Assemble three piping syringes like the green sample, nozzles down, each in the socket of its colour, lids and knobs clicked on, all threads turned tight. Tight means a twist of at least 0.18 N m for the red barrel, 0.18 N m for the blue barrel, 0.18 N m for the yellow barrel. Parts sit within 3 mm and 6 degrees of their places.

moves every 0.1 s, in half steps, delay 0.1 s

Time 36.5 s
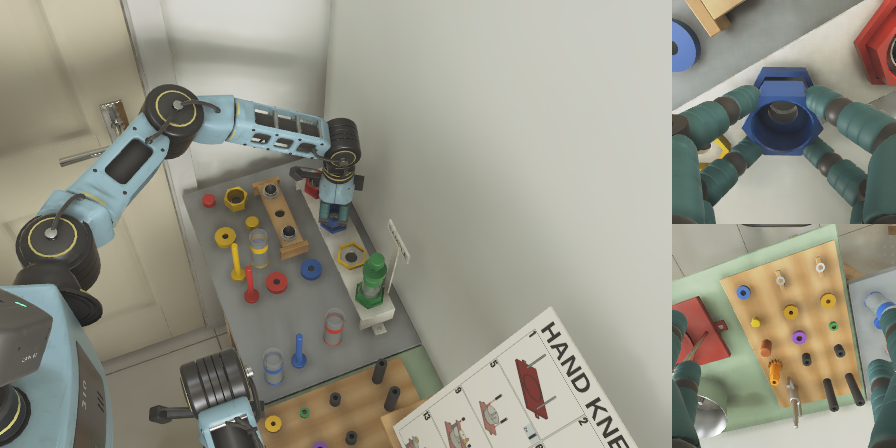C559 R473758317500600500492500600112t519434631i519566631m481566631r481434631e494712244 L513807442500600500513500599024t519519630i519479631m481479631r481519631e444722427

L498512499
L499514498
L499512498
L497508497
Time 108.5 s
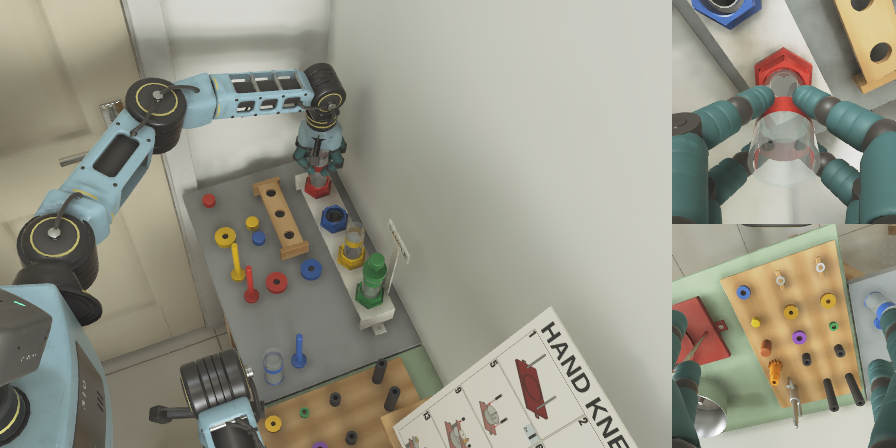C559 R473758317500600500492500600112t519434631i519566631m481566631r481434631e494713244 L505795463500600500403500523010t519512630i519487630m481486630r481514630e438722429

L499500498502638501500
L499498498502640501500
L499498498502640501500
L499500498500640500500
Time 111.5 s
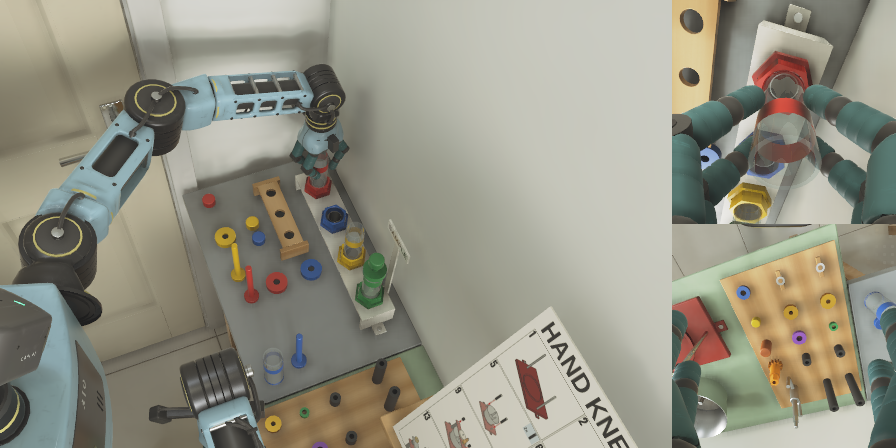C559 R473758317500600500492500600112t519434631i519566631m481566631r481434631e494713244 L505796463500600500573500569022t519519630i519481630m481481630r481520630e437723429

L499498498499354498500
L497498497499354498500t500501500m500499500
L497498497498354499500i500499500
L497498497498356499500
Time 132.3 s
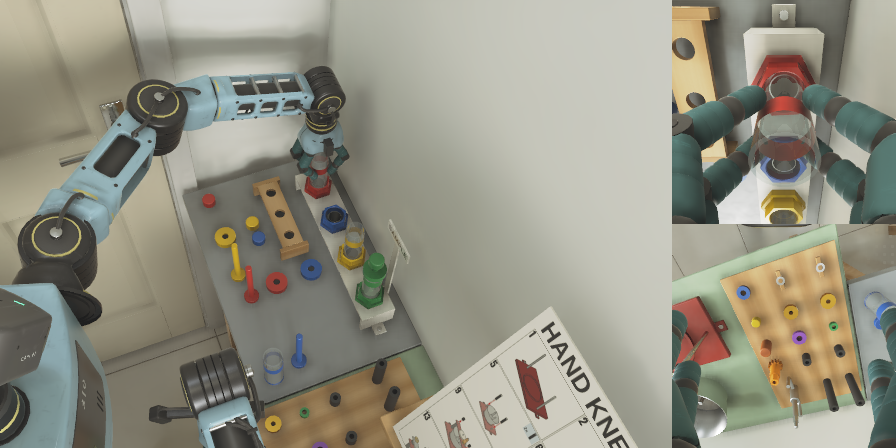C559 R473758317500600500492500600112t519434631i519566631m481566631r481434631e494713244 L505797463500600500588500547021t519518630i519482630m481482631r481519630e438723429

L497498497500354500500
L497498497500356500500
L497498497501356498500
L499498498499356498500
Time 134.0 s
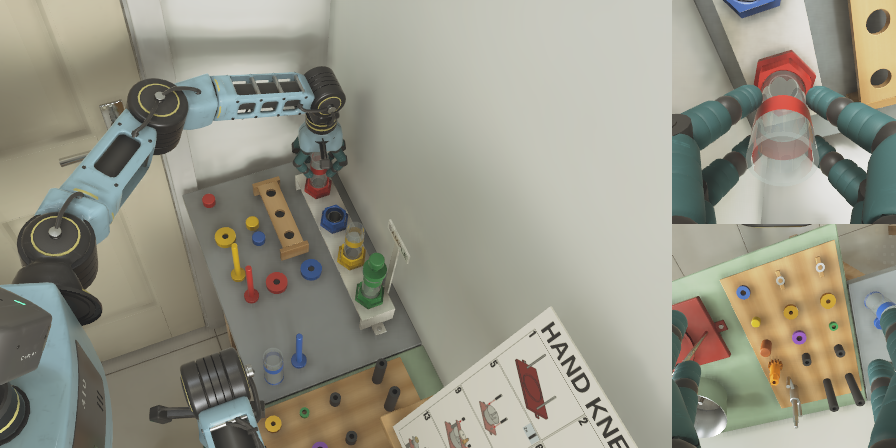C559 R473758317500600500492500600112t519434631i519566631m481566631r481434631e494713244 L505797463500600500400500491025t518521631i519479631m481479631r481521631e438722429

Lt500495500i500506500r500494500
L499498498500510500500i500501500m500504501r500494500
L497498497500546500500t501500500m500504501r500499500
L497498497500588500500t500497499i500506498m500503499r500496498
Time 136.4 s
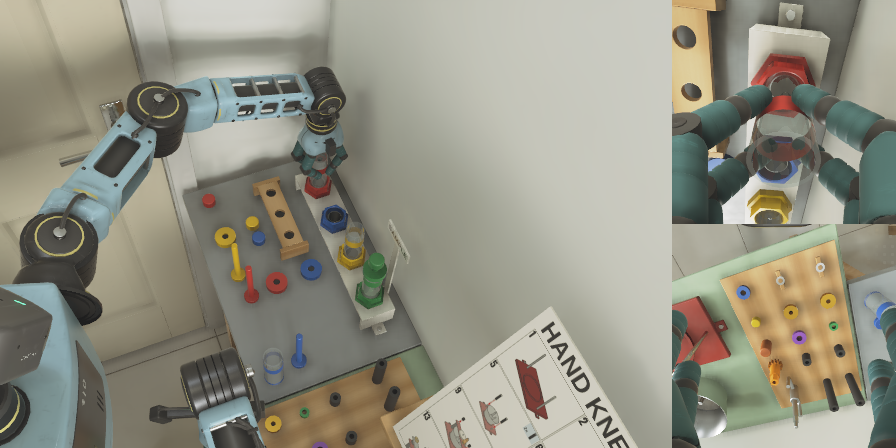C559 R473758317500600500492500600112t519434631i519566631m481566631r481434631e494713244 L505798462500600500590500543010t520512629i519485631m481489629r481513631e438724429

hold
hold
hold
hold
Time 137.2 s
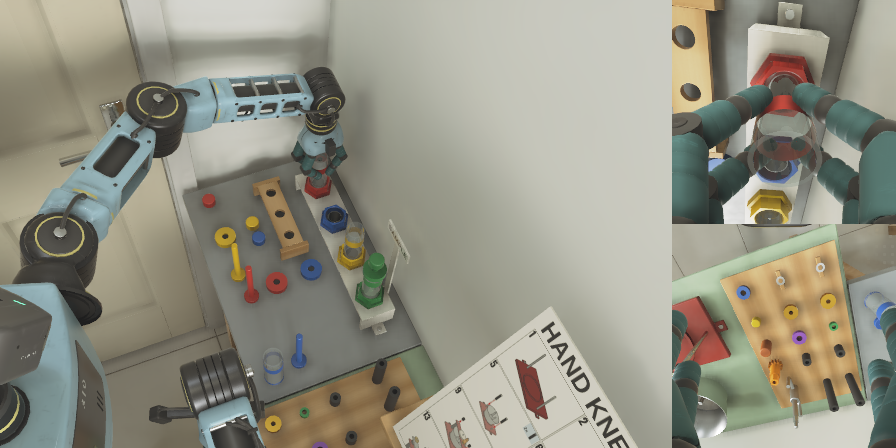C559 R473758317500600500492500600112t519434631i519566631m481566631r481434631e494713244 L505798462500600500588500547011t521513630i519485631m481488630r481513631e438724429

Lt499505500i500495500m500494500r500506500
Lt499510501i500491500m500489501r500510500
L498502499t498511501i500491500m500488501r500511500
L498496499i500495500m500492501
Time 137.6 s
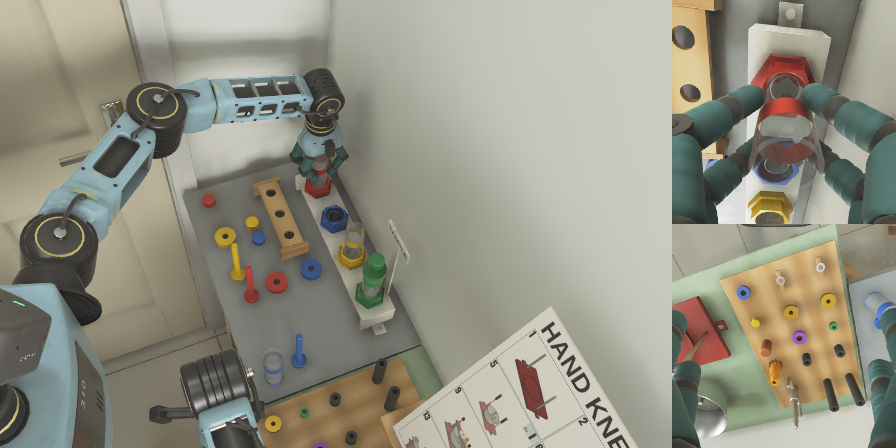C559 R473758317500600500492500600112t519434631i519566631m481566631r481434631e494713244 L505799462500600500588500547025t520520631i519479631m481481630r481520631e438724429

L499482498t499502500i500499500m500498501r500502500
L497464497t500499500i500501500r500499500
L497436497t500498500
L497412495500498500500
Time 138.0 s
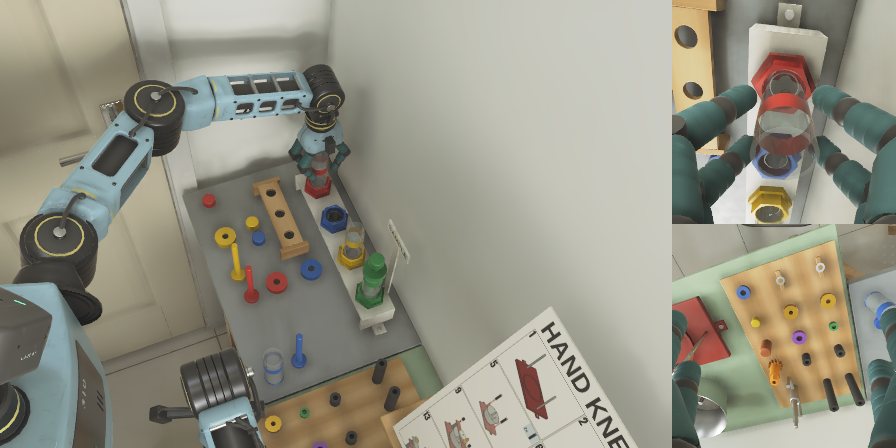C559 R473758317500600500492500600112t519434631i519566631m481566631r481434631e494713244 L505795462500600500588500547032t519524631i519476631m481476631r481524631e437723429

L493392489500496500500
L484386476500490500500
L462408453500472500500
L443438426499452502500
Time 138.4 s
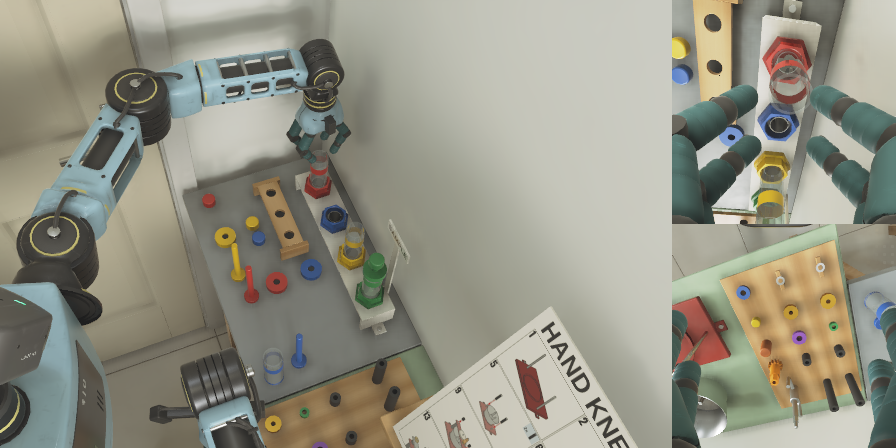C559 R473758317500600500492500600112t519434631i519566631m481566631r481434631e494713244 L503777460501600500586499550030t519523631i519477631m481477631r481523631e432719431

L428470407498432501500
L420488397498416501500
L417502394496406501500
L417508394496400501500
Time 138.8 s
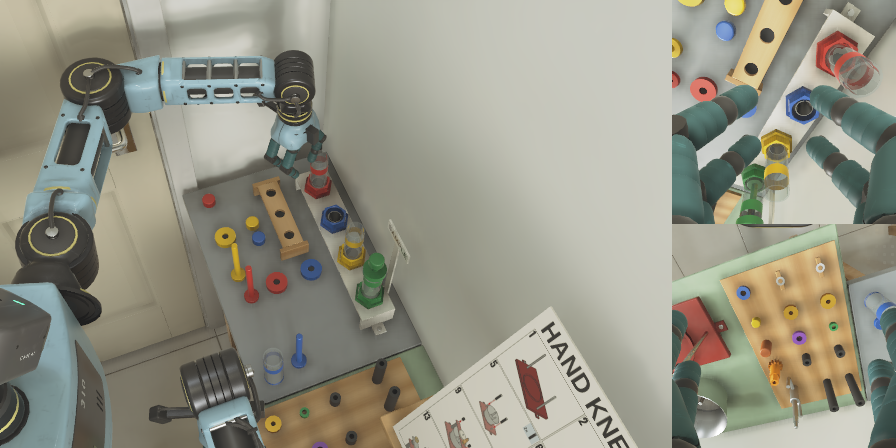C559 R473758317500600500492500600112t519434631i519566631m481566631r481434631e494713244 L492772445501600502559498581030t519523631i519477631m481477631r481523631e417716433

L417518394496402501500e425496494
L418528396495408503500e432498490
L425542402495422503500e440500490
L433552411496436501500
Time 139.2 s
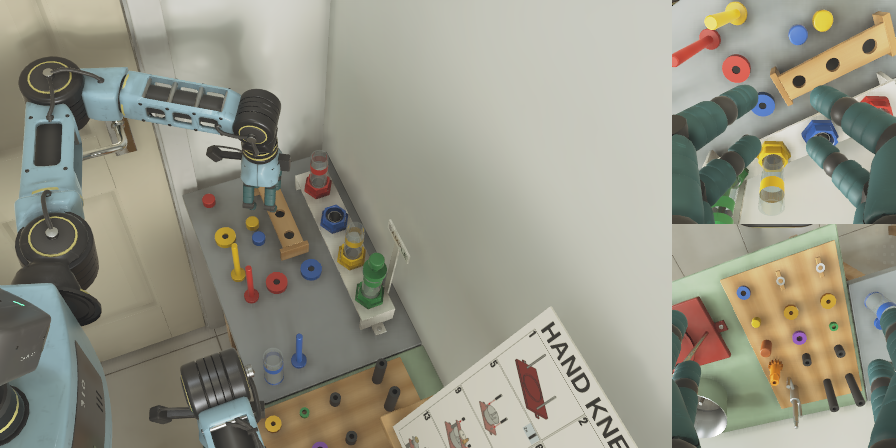C559 R473758317500600500492500600112t519434631i519566631m481566631r481434631e494713244 L478775427501600502505498600030t519523631i519477631m481477631r481523631e402715432

L449562433496456501500
L466566454496474501500
L482558476
L491544489
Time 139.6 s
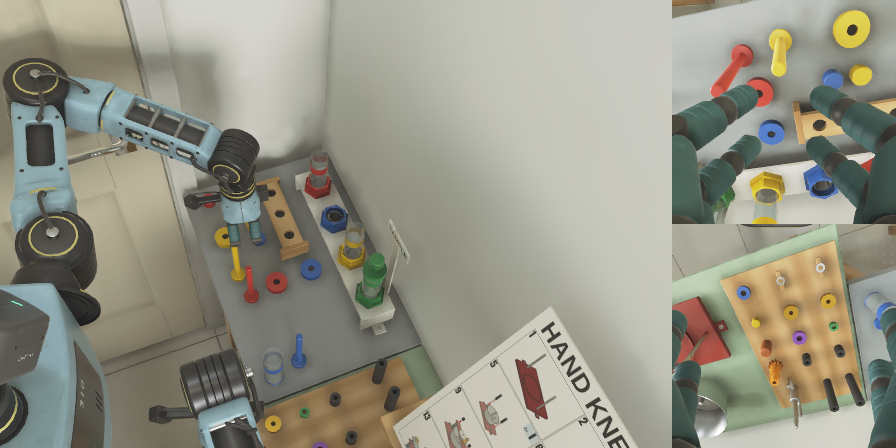C559 R473758317500600500492500600112t519434631i519566631m481566631r481434631e494713244 L470786417500600501480499598030t519523631i519477631m481477631r481523631e396714430

L495526494
hold
hold
hold
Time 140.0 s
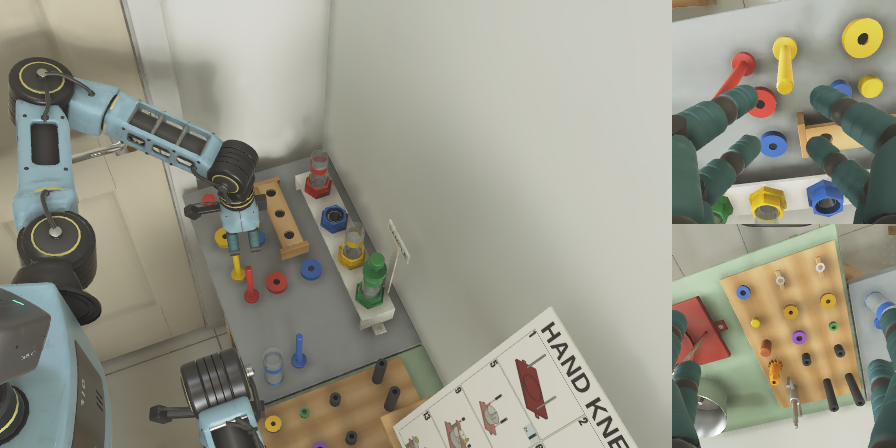C559 R473758317500600500492500600112t519434631i519566631m481566631r481434631e494713244 L469791416500600500479500598030t519523631i519477631m481477631r481523631e397714430

L498498499
L498500499t500495500i500505500m500505500r500496500
L500516500
L500534500t500495500i500505500m500506500r500496500
L500544500t500495500i500505500m500506500r500496500
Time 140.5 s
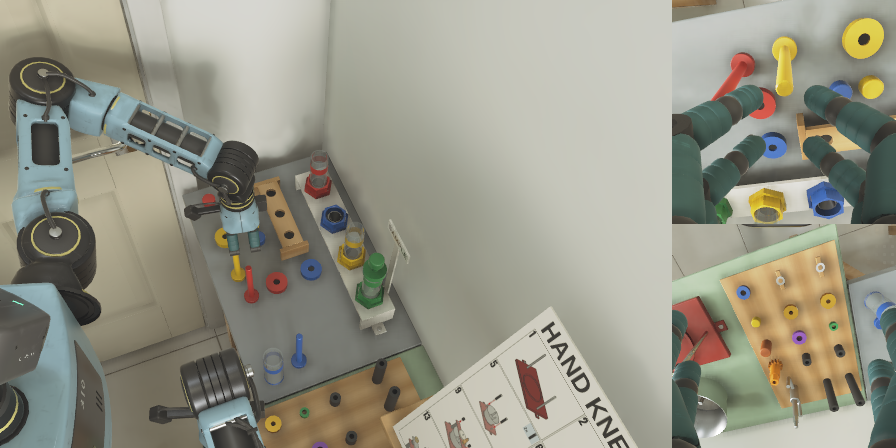C559 R473758317500600500492500600112t519434631i519566631m481566631r481434631e494713244 L469793416500600500479500598022t519519631i519480631m481481631r481520631e397714430

L499542498t500495500i500505500m500505500r500496500
L499532498t500495500i500505500m500505500r500496500
L499524498t500495500i500505500m500505500r500496500
L498514499t500495500i500505500m500505500r500496500
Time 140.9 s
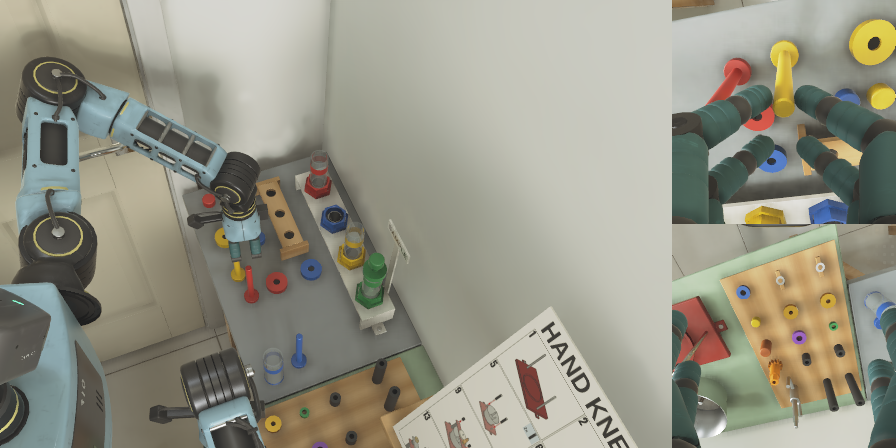C559 R473758317500600500492500600112t519434631i519566631m481566631r481434631e494713244 L470800416500600500479500598011t519513631i519486631m481487631r481516631e400715431

Lt500501500i500501500m500505500r500496500
L499502498t500501500m500506500r500496501
Lm500506500r500496500
L499500498500498500500r500495500
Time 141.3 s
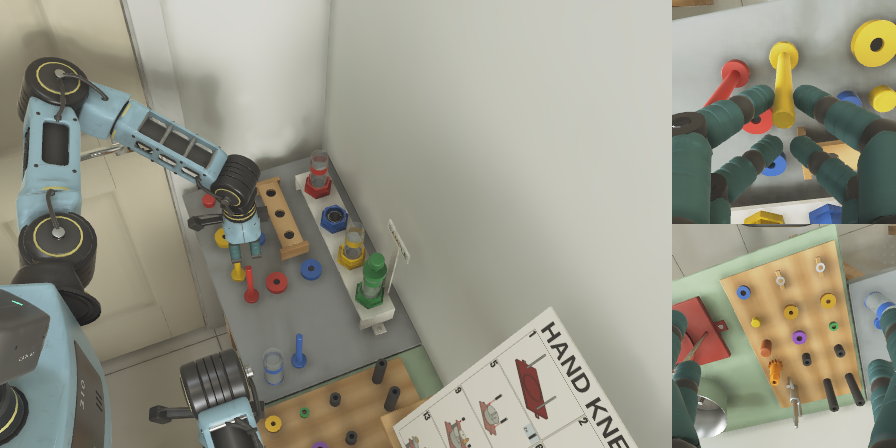C559 R473758317500600500492500600112t519434631i519566631m481566631r481434631e494713244 L470801416500600500479500598010t519513631i519487632m481493631r481511631e401715431

Lr500494500
hold
Lt500497499i500504498m500504498r500497498
Lt500494498i500509497m500509496r500493496
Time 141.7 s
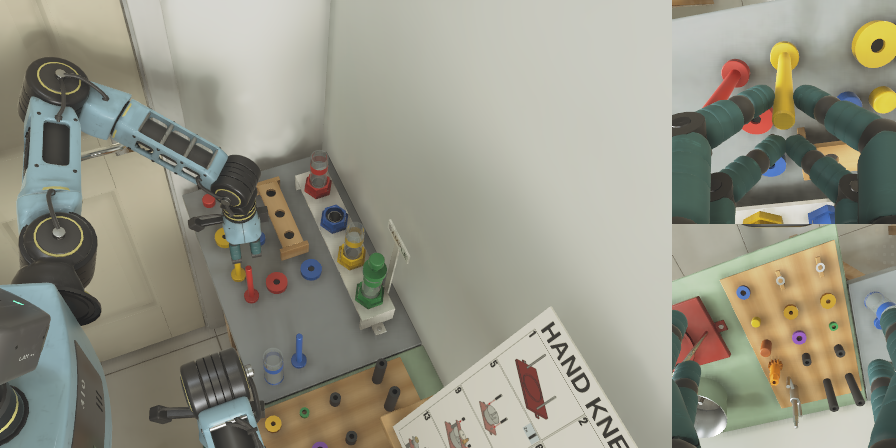C559 R473758317500600500492500600112t519434631i519566631m481566631r481434631e494713244 L470801416500600500478500598010t519513631i519487631m481494632r481508632e401715431

L498496499t500496498i500507497m500508496r500495496
L499486498t500496499
L501470498r500494498
L507442498t500496499m500507497
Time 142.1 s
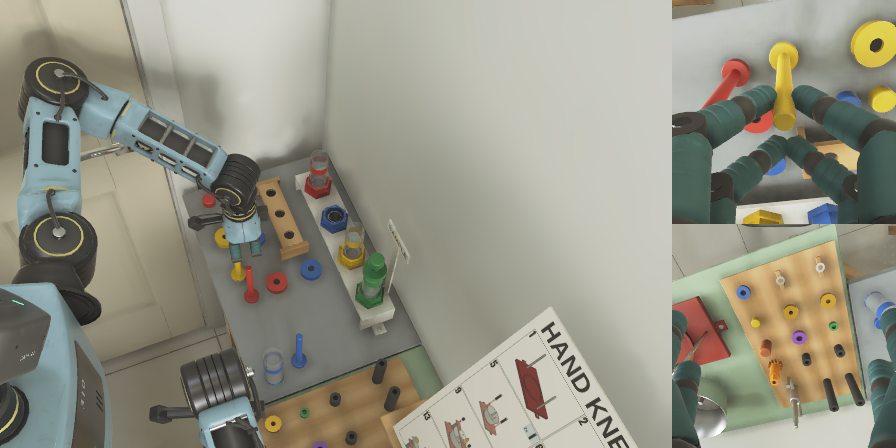C559 R473758317500600500492500600112t519434631i519566631m481566631r481434631e494713244 L470800416500600500478500598007t519512631i519488631m481496631r481508631e401715431

L515418498502502501500i500507498r500493498
L532398499500504500500t500495498m500508497r500492497
L548388502500508500500t500494498i500509497m500509496r500491496
L566390503500512500500t500493497i500510496m500511495r500490495
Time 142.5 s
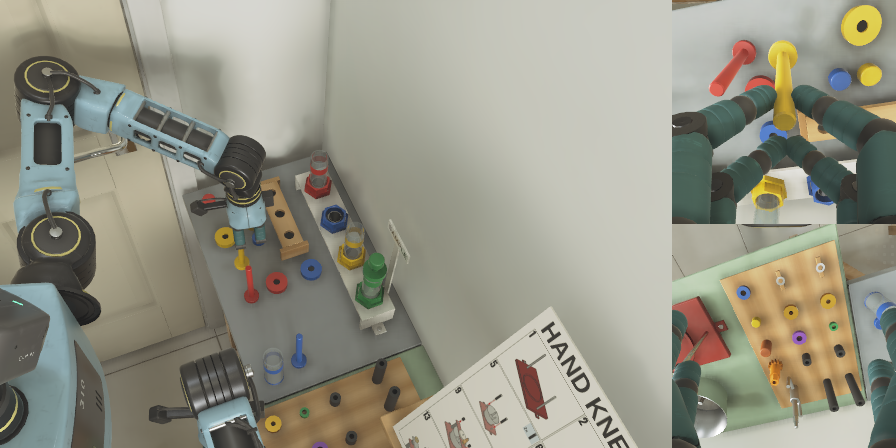C559 R473758317500600500492500600112t519434631i519566631m481566631r481434631e494713244 L473786416500600500480500598007t519512631i519488631m481496631r481508631e399714431

L582396504500514500500t500493497i500512495m500512494r500489495
L596408502500518500500t500492496i500513494m500513493r500488494
L606420503500522500500r500487494
L616434504502524501500
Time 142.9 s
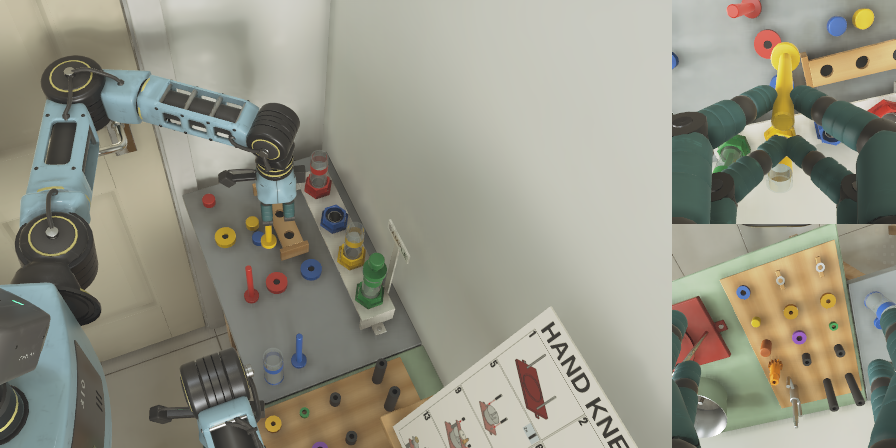C559 R473758317500600500492500600112t519434631i519566631m481566631r481434631e494713244 L488768418500600500489500599006t519511630i519489631m481497631r481508631e410715433

Re498500499 L620446503502526499500e625498486
L624460504502526499500
L622470503502524499500
L610486504502520499500
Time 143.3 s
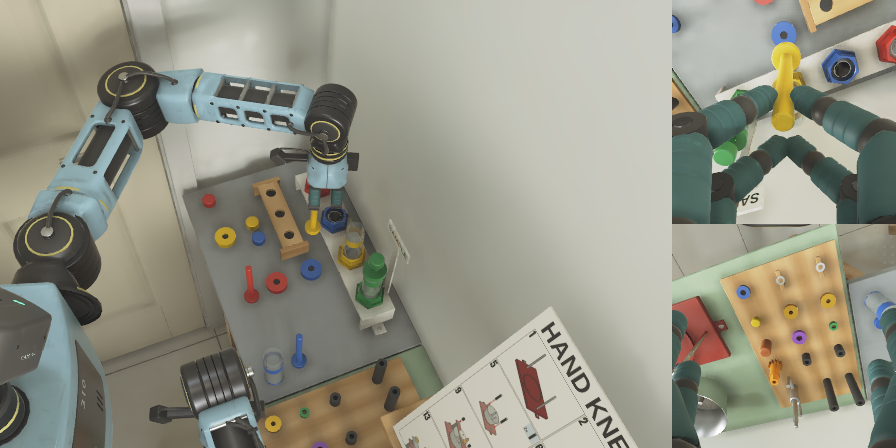C559 R473758317500600500492500600112t519434631i519566631m481566631r481434631e494712244 L509760419499600499504501600006t519511630i519489631m481497631r481508631e432715431

L591498502503516497500
L563512500503510497500
L538520499
L517516499
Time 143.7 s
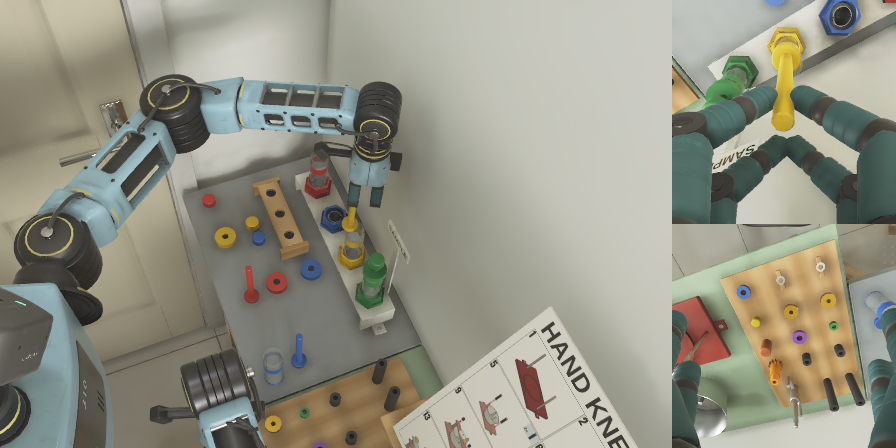C559 R473758317500600500492500600112t519434631i519566631m481566631r481434631e494712244 L524760420499600500513501599006t519511630i519489631m481497631r481508631e448715425

L506508500
hold
hold
hold
L499500496
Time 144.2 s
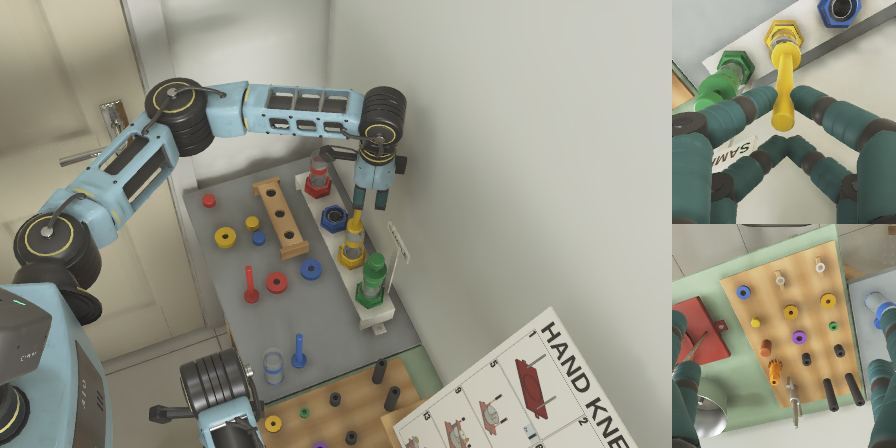C559 R473758317500600500492500600112t519434631i519566631m481566631r481434631e494712244 L526762420500600500514500599006t519511630i519489631m481497631r481508631e450716424

L500502494
L500508494
L497516495
L497524497
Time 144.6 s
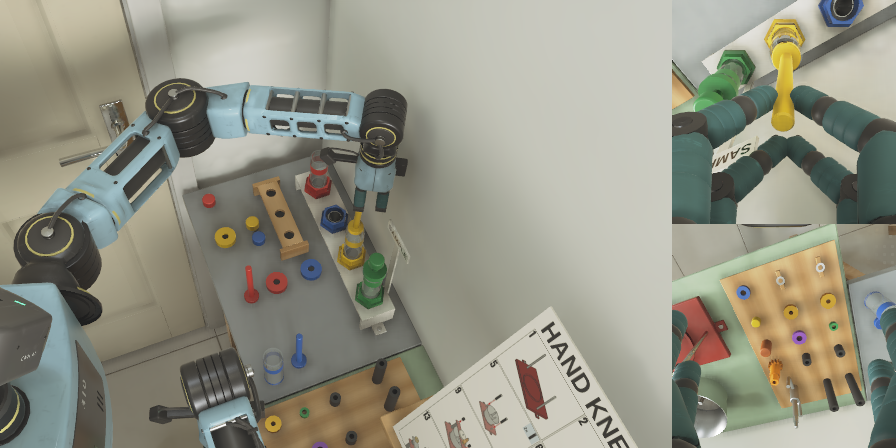C559 R473758317500600500492500600112t519434631i519566631m481566631r481434631e494712244 L526763420500600500513500599006t519511630i519489631m481497631r481508631e450716424

L497530497
L499544498
L499560498
L499574498
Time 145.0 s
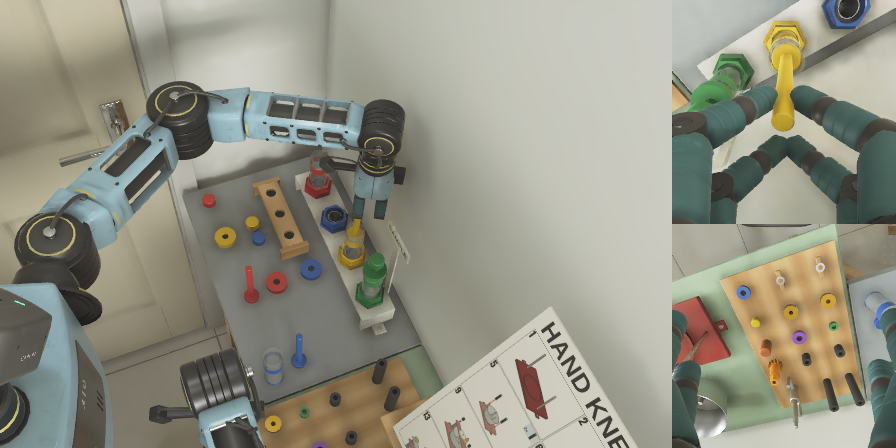C559 R473758317500600500492500600112t519434631i519566631m481566631r481434631e494712244 L526770420500600500513500599006t519511630i519489631m481497631r481508631e450718424

L499578498
L497566497
L496550499
L496532499
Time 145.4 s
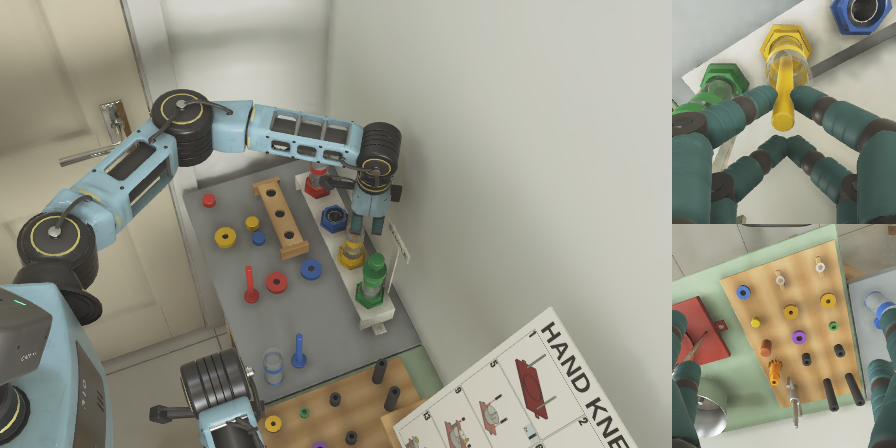C559 R473758317500600500492500600112t519434631i519566631m481566631r481434631e494712244 L526783420500600500513500599006t519511630i519489631m481497631r481508631e450722424

L499520498
L499510498
hold
hold
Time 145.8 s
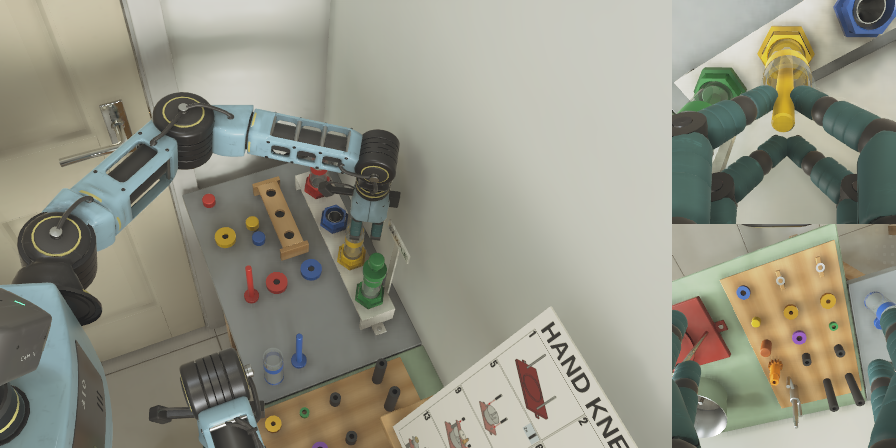C559 R473758317500600500492500600112t519434631i519566631m481566631r481434631e494712244 L526786420500600500513500599006t519511630i519489631m481497631r481508631e450723423

hold
L499500498498502499500t500494498i500510496m500510495r500490496
Lt500498500i500503499m500503499r500497499
Lt500501500i500499500m500499500r500501500
Lt500503500i500497500m500497500r500503500
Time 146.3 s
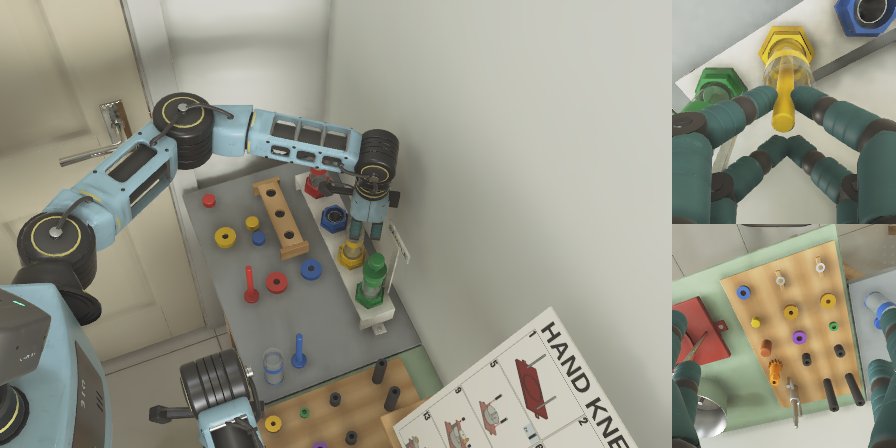C559 R473758317500600500492500600112t519434631i519566631m481566631r481434631e494712244 L526786419500600500514500599007t519511630i519489631m481496631r481508631e450723423

Lt500505500i500495500m500495500r500505500
L498496499t500518500i500482500m500478500r500518500
L496482499t500515500i500485500m500478500r500518500
L495464496t500510500i500489500
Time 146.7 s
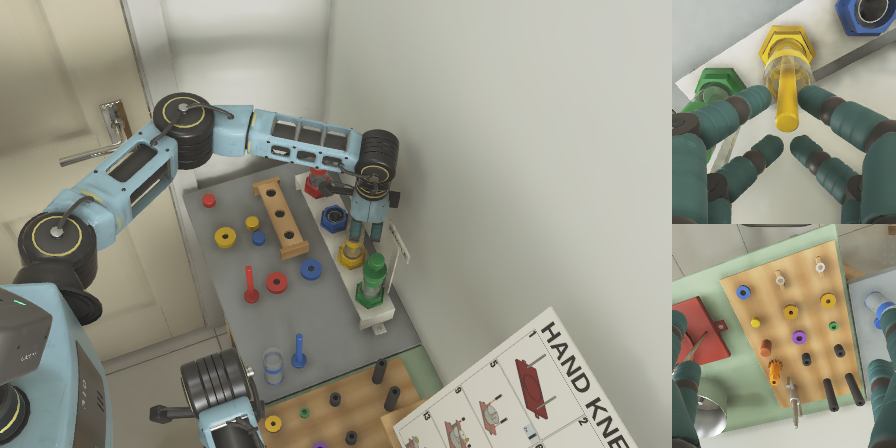C559 R473758317500600500492500600112t519434631i519566631m481566631r481434631e494712244 L526787420500600500514500599021t519519631i519482631m481489632r481515631e450723423

L489440486m500491499
L480426471500498500500e489474509
L460430446500494500500e475476515
L440444421500490500500e465482519
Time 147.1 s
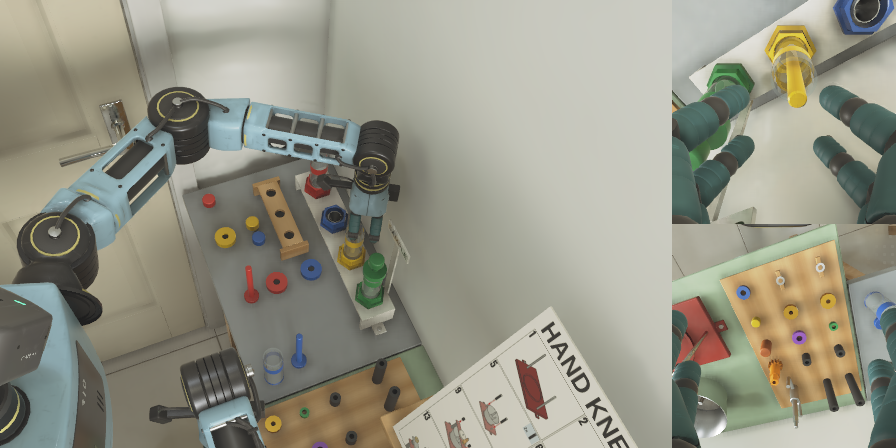C559 R473758317500600500492500600112t519434631i519566631m481566631r481434631e494712244 L525778418501600500514500599041t519529631i519471631m481472631r481528631e448720425

L427466403499488502500e463490518
L421486395499486502500e466494515
L420502392499484502500
L420512392498484501500
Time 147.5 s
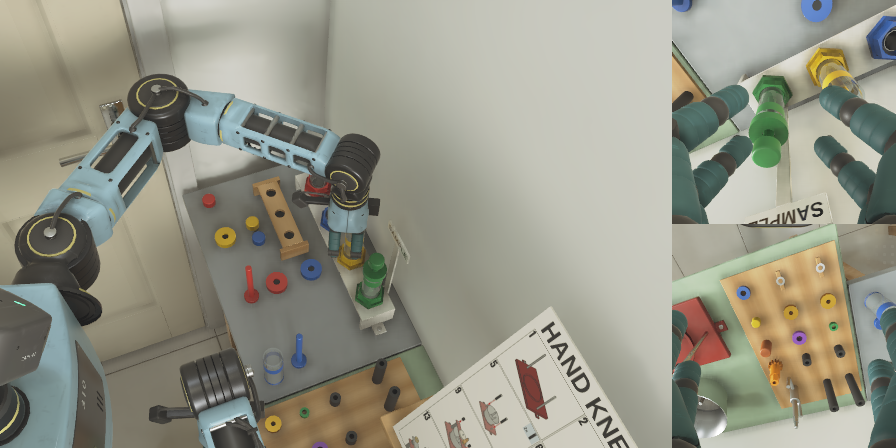C559 R473758317500600500492500600112t519434631i519566631m481566631r481434631e494713244 L514771403501600501507499600041t519529631i519471631m481471631r481529631e441718428

L420522392497484503500
L421530395497484503500
L422540397497484503500
L424550400498486501500
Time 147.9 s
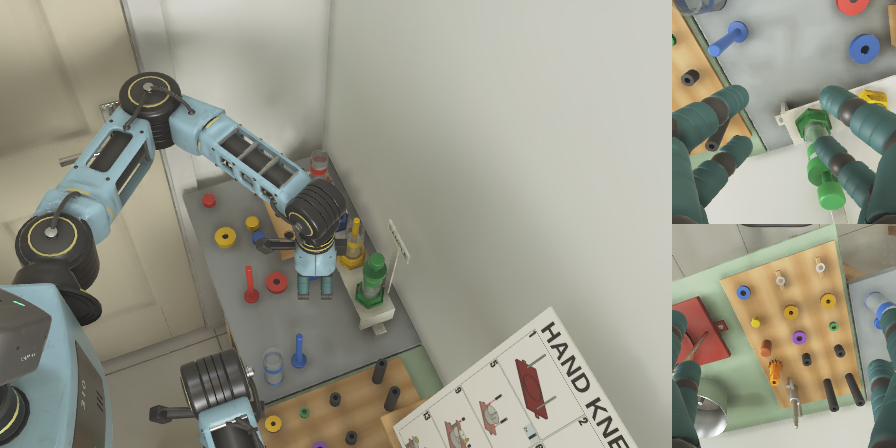C559 R473758317500600500492500600112t519434631i519566631m481566631r481434631e494713244 L501774385501600501498499600041t519529631i519471631m481471631r481529631e438719429

L432562408498488501500
L439572419498490501500
L453574436
L466570454498496501500
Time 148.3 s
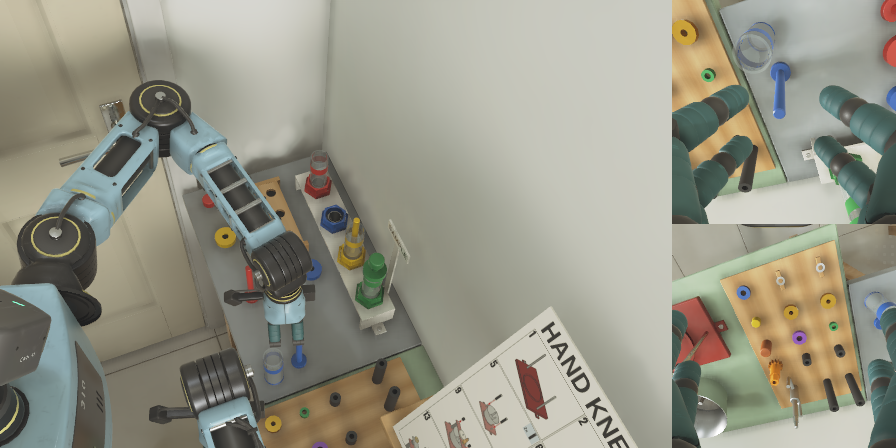C559 R473758317500600500492500600112t519434631i519566631m481566631r481434631e494713244 L490785369501600501490499599041t519529631i519471631m481471631r481529631e441723428

L477558472
L486544485
L493526494
hold
